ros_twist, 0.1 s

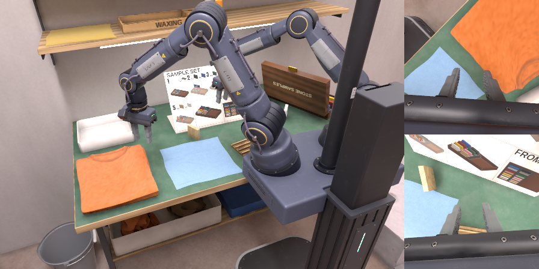R 528 133 1000, 16 7 -99, 39 -92 0, 36. L 301 541 1032, 0 1 -100, 71 71 1, 40. Base. Camera -602 639 1614, 79 -28 -55, -36 -93 -4

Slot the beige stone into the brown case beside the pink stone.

right_twist: {linear: {x: 0.005, y: 0.219, z: -0.102}, angular: {x: 0.02, y: -0.06, z: 0.04}}
right_gripper: {position: 0.036}
left_twist: {linear: {x: 0.000, y: 0.000, z: 0.000}, angular: {x: 0.00, y: 0.00, z: 0.00}}
left_gripper: {position: 0.040}
cmd_vel: {linear: {x: 0.000, y: 0.000}, angular: {z: 0.00}}
